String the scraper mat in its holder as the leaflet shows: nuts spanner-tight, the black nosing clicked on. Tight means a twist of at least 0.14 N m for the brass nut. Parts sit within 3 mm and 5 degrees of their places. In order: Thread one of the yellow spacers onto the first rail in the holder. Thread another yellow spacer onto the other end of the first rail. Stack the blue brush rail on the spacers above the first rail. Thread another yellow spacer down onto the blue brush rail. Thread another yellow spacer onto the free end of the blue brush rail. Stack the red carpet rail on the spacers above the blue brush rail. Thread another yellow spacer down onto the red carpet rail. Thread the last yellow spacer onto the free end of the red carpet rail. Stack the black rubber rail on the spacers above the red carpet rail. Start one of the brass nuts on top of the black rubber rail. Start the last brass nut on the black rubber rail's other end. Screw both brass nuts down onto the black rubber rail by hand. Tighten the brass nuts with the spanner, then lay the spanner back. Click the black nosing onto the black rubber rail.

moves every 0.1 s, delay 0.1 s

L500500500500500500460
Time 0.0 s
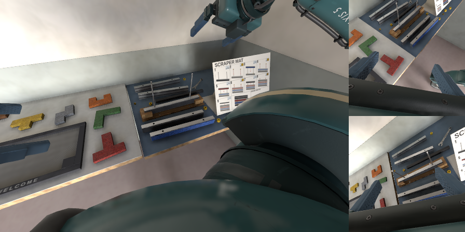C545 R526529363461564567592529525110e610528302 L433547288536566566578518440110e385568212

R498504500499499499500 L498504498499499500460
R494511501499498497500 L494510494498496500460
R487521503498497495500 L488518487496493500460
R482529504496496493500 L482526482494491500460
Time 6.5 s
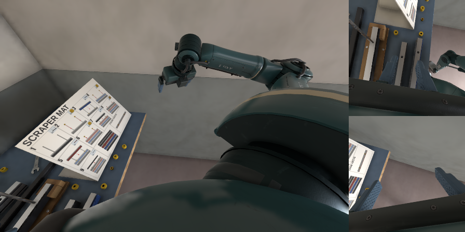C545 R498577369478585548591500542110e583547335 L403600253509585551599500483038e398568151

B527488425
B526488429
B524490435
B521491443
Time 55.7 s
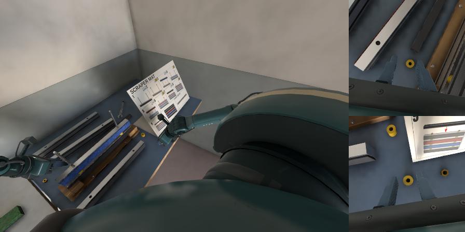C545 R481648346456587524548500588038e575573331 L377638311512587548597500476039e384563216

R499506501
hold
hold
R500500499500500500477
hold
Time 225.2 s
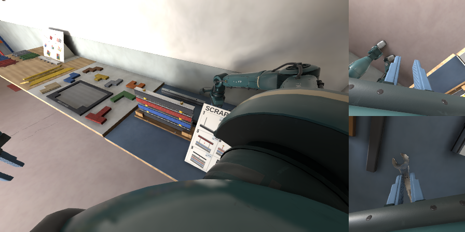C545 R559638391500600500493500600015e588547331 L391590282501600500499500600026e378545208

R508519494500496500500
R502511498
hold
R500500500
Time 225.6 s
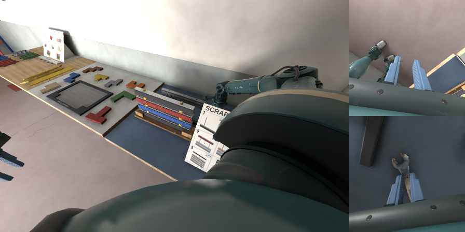C545 R563645388500600500487500599015e588549331 L391590282501600500499500600026e378545208

hold
R500500500
R500504500
R500509499
R500511499
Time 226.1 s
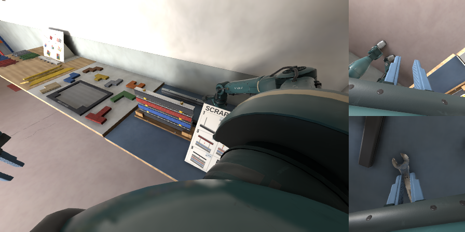C545 R563647388500600500487500599015e588550331 L391590282501600500499500600026e378545208

R500510500
R500508500
R500507500500499500516
hold
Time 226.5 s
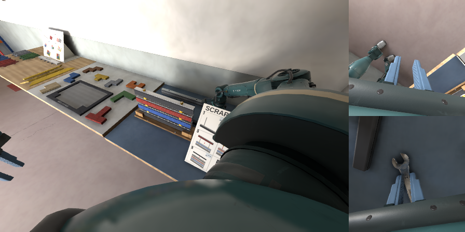C545 R563650388500600500487500599015e586552332 L391590282501600500499500600026e378545208

R499501500500500500500
R500500500
hold
hold
R500491500
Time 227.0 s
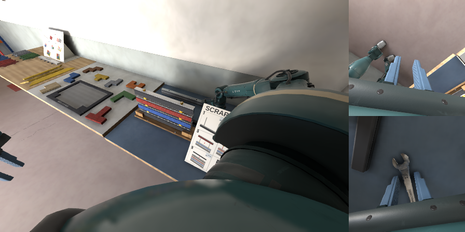C545 R563651388500600500487500599031e586552332 L391590282501600500499500600026e378545208

R500481500500501501512
R497472501500503503500
R494469502500507505500
R491472505500510508500
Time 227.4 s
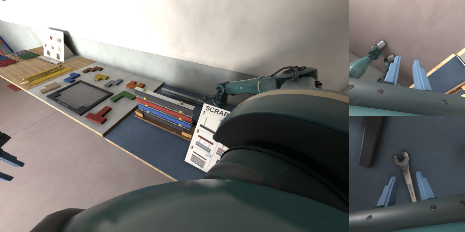C545 R562644388498600500489500599042e589548330 L391590282501600500499500600026e378545208

R489477508499512511500
R487483510500514512500
R486488513501514512500
R484492517502514511500
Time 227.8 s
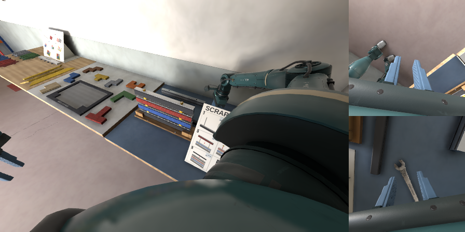C545 R557633392482598502509500600043e591545329 L391590282501600500499500600026e378545208

R481496522502514511500
R475502530502513511500
R469507535503512510500e475518516
R462509533503511508500
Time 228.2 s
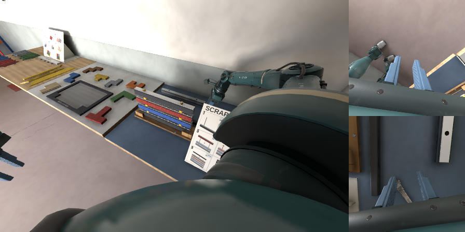C545 R549632401469595508527500596043e587548331 L391590282501600500499500600026e378545208

R458508528503509507500
R453506520503506505500
R450503512502505504500
R448500504502504503500
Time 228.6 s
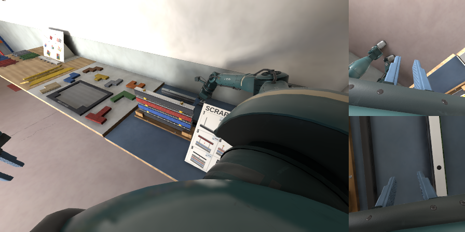C545 R528636413460590517540500592043e572557339 L391590282501600500499500600026e378545208

R448497499502504502500
R449495495501503502500
R450495491501503502500
R452496489501503502500
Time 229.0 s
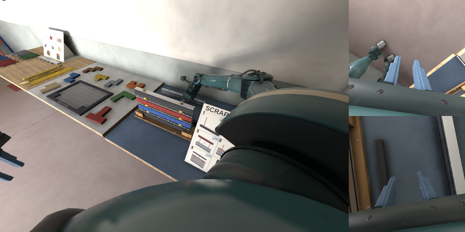C545 R506634413458588521545500589043e565558342 L391590282501600500499500600026e378545208

R457499487501503502500
R471504488501502502500
R486507491
R495505495
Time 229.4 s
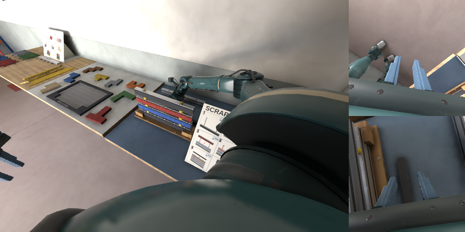C545 R491635407457587524549500587043e561559343 L391590282501600500499500600026e378545208

hold
hold
hold
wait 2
R501500500
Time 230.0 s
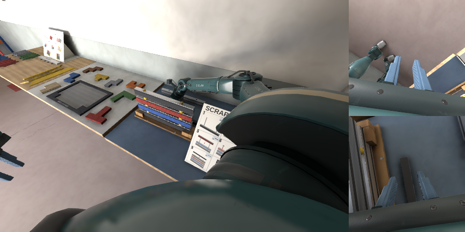C545 R490636407456587524548500587043e561559343 L391590282501600500499500600026e378545208

hold
hold
hold
R507502496
R515503491
